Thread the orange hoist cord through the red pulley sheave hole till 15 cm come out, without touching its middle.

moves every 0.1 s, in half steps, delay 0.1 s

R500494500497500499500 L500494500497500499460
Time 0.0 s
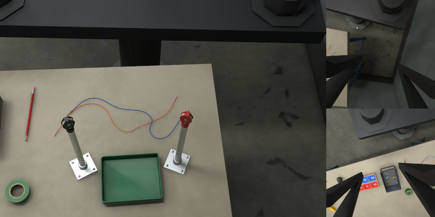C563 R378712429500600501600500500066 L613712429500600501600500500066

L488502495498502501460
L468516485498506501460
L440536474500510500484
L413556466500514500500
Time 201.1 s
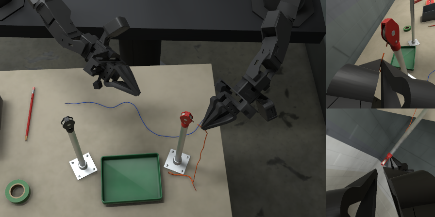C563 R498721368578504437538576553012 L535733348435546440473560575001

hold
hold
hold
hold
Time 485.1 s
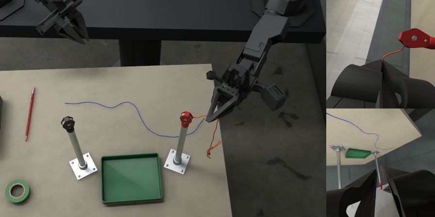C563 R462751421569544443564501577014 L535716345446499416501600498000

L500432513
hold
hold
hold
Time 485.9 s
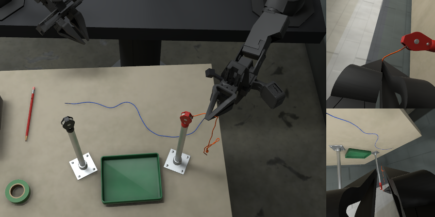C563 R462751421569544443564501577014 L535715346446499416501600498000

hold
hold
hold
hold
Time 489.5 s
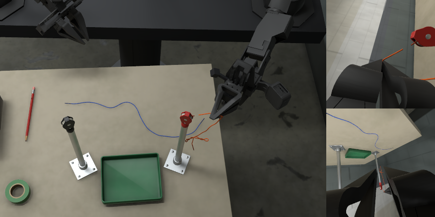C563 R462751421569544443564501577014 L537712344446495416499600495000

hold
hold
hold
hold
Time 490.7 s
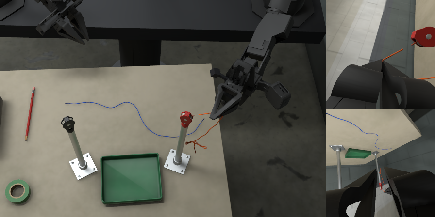C563 R462751421569544443564501577014 L537712344446495416499600495000

hold
hold
hold
hold
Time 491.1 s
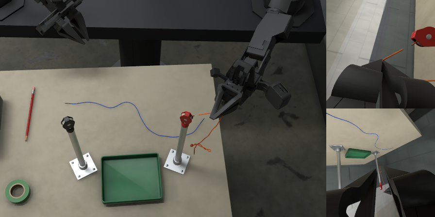C563 R462751421569544443564501577014 L537712344446495416499600494000

hold
hold
hold
hold
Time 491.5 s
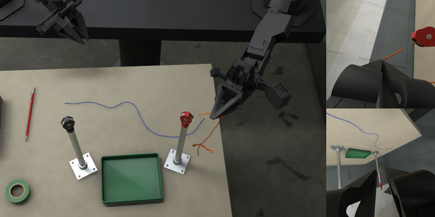C563 R462751421569544443564501577014 L537712344446495416499600494000

hold
hold
hold
hold
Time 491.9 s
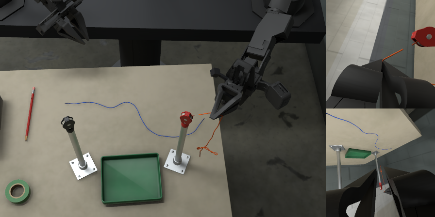C563 R462751421569544443564501577014 L537712344446495416499600494000

hold
hold
hold
hold
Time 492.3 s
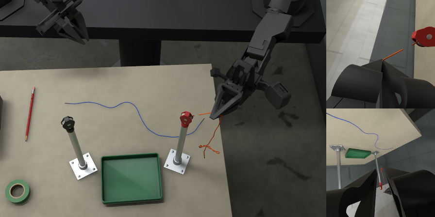C563 R462751421569544443564501577014 L537712344446495416499600494000

hold
hold
hold
hold
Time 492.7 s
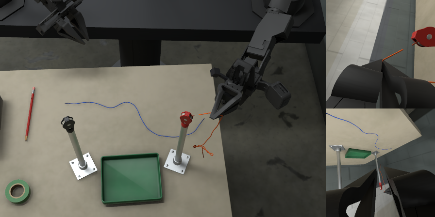C563 R462751421569544443564501577014 L537712344446494416499600494000

hold
hold
hold
hold
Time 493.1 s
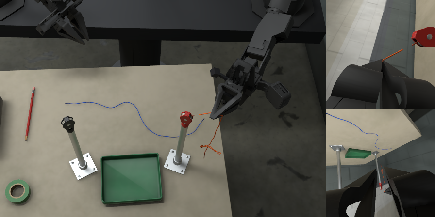C563 R462751421569544443564501577014 L537712344446494416499600494000

hold
hold
hold
hold
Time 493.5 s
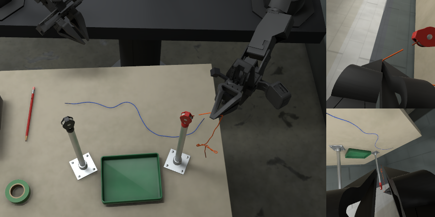C563 R462751421569544443564501577014 L537712344446494416499600494000

hold
hold
hold
hold
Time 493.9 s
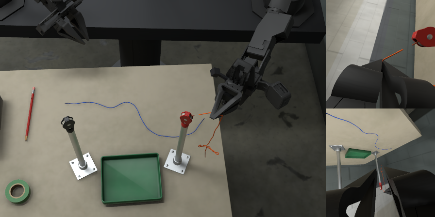C563 R462751421569544443564501577014 L537712344446494416499600494000

hold
hold
hold
hold
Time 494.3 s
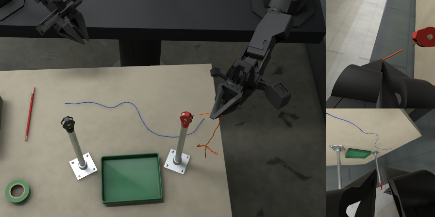C563 R462751421569544443564501577014 L537711344446494416499600494000

hold
hold
hold
hold
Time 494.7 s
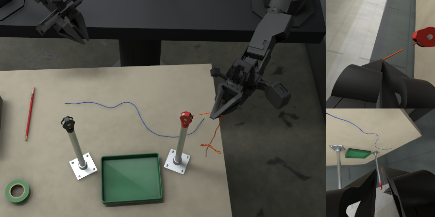C563 R462751421569544443564501577014 L537711344446494416499600494000

hold
hold
hold
hold
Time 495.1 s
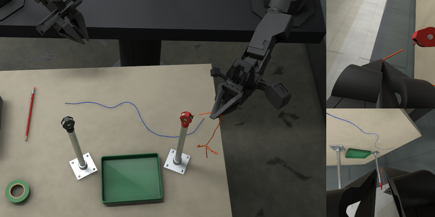C563 R462751421569544443564501577014 L537711344446494416499600494000

hold
hold
hold
hold
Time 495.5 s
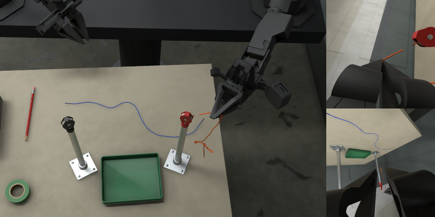C563 R462751421569544443564501577014 L537711344446494416499600494000

hold
hold
hold
hold
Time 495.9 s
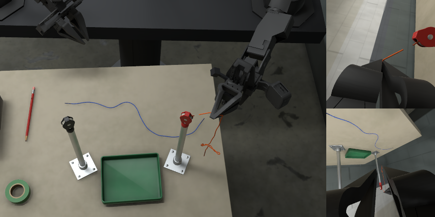C563 R462751421569544443564501577014 L537711344446494416499600494000

hold
hold
L529438499
hold
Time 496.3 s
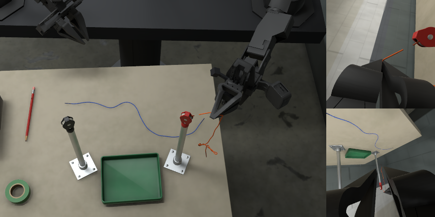C563 R462751421569544443564501577014 L537711345446494416498600494000

L527440495
L524440490
L522442486
L520446481
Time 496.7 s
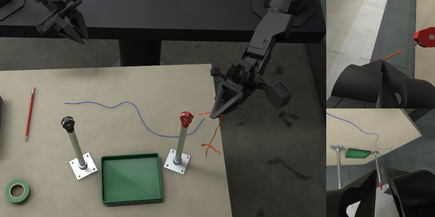C563 R462751421569544443564501577014 L537710344446493416498600493000

L518456478
L517462476
L517462476
L517464476
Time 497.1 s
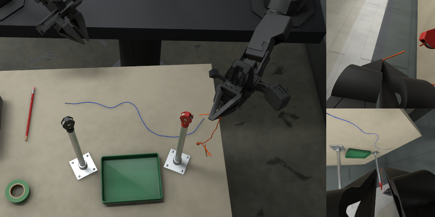C563 R462751421569544443564501577014 L536710342446493416498600492000

L519464479
L520462483
hold
L523460488
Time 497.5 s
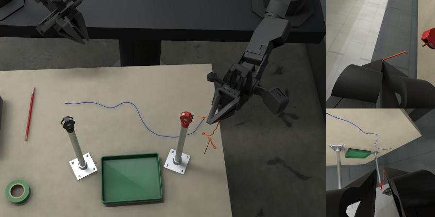C563 R462751421569544443564501577014 L535710341446492416498600492000

hold
hold
hold
hold
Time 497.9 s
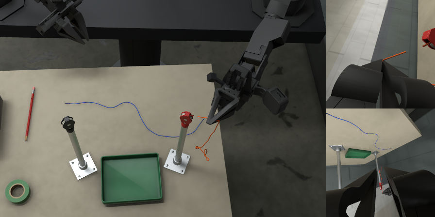C563 R462751421569544443564501577014 L535710341446492416498600492000

hold
hold
hold
hold
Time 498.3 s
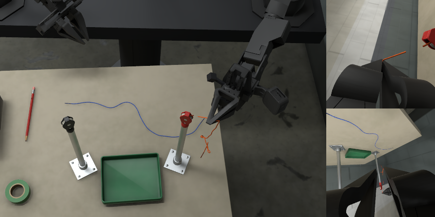C563 R462751421569544443564501577014 L535710341446492416498600492000

hold
hold
hold
hold
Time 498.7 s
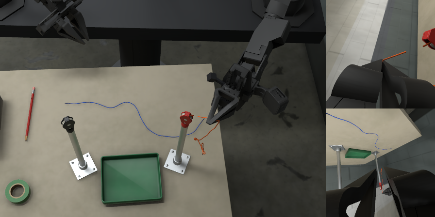C563 R462751421569544443564501577014 L535710341446492416498600492000

hold
hold
hold
hold
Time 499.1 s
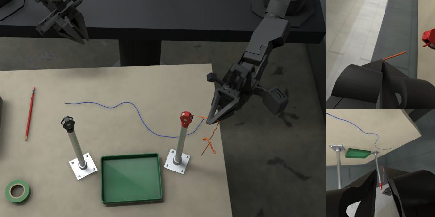C563 R462751421569544443564501577014 L535710341446492416498600492000

hold
hold
hold
hold
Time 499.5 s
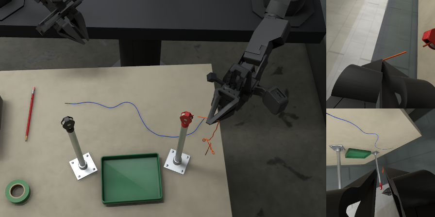C563 R462751421569544443564501577014 L535710341446492416498600492000

hold
hold
hold
hold
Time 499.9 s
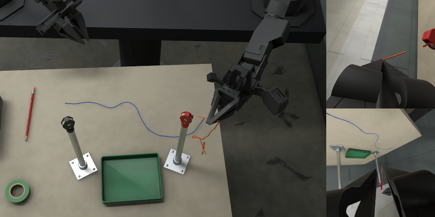C563 R462751421569544443564501577014 L535710341446492416498600492000

hold
hold
hold
hold
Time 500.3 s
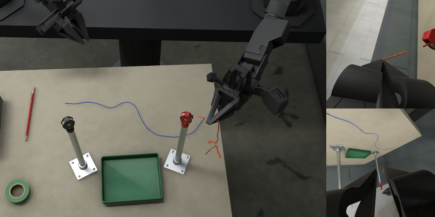C563 R462751421569544443564501577014 L535710341446492416498600492000

hold
hold
hold
hold
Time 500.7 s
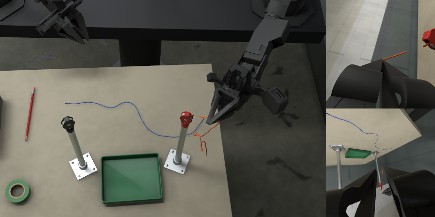C563 R462751421569544443564501577014 L535710341446492416498600492000

hold
hold
hold
hold
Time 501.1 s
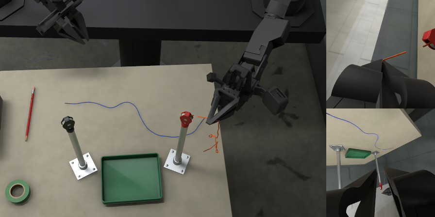C563 R462751421569544443564501577014 L535710341446492416498600492000

hold
hold
hold
hold
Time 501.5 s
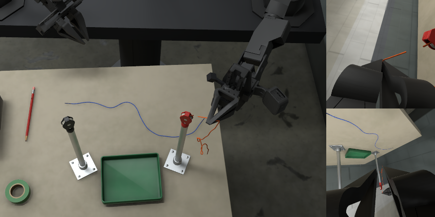C563 R462751421569544443564501577014 L535710341446492416498600492000

hold
hold
hold
hold
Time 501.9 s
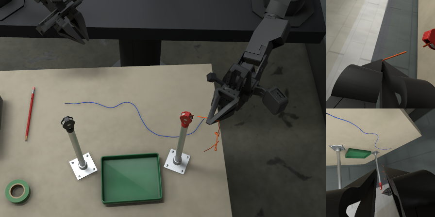C563 R462751421569544443564501577014 L535710341446492416498600492000

hold
hold
hold
hold
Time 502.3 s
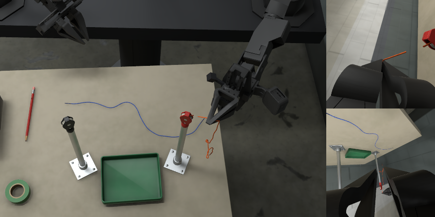C563 R462751421569544443564501577014 L535710341446492416498600492000

hold
hold
hold
hold
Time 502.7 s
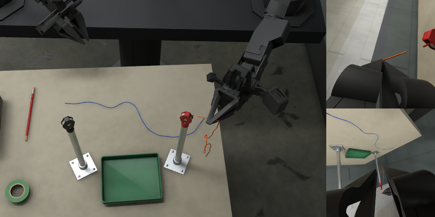C563 R462751421569544443564501577014 L535710341446492416498600492000

hold
hold
hold
hold
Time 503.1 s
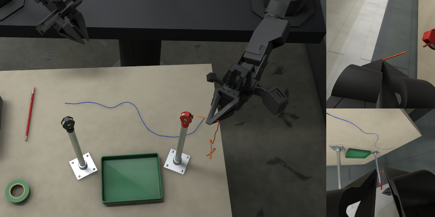C563 R462751421569544443564501577014 L535710341446492416498600492000

hold
hold
hold
hold
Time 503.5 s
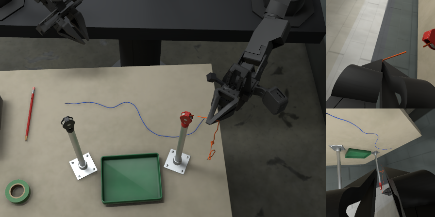C563 R462751421569544443564501577014 L535710341446492416498600492000

hold
hold
hold
hold
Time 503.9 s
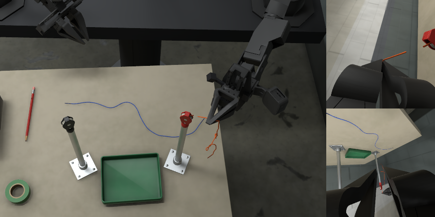C563 R462751421569544443564501577014 L535710341446492416498600492000

L529460496
L531460504
L534460510
L535454516
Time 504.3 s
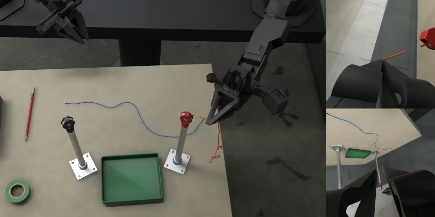C563 R462751421569544443564501577014 L535712341446494416498600494000

L538440521
L540434525
L538436526
L538438526
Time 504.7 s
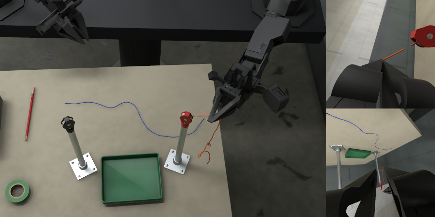C563 R462751421569544443564501577014 L537713344446494416498600494000

L538438526
L538438526
L538438526
L537438524
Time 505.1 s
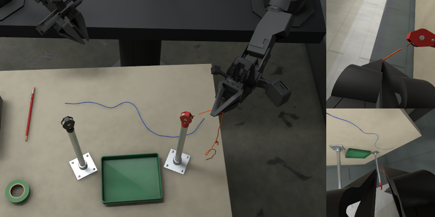C563 R462751421569544443564501577014 L538713347446494416499600494000

L535438520
L532438515
hold
hold
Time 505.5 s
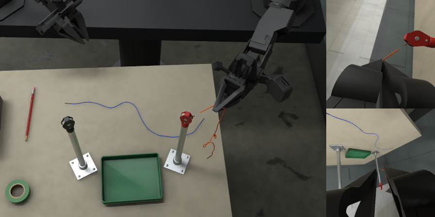C563 R462751421569544443564501577014 L539713350446494416499600494000

hold
hold
hold
hold
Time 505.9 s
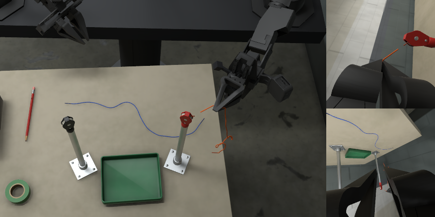C563 R462751421569544443564501577014 L539713350446494416499600494000

hold
hold
hold
hold
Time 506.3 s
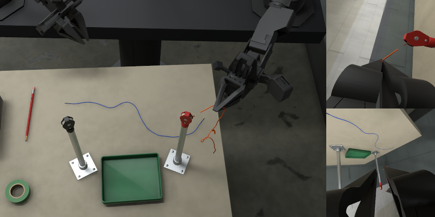C563 R462751421569544443564501577014 L539713350446494416499600494000

hold
hold
hold
hold
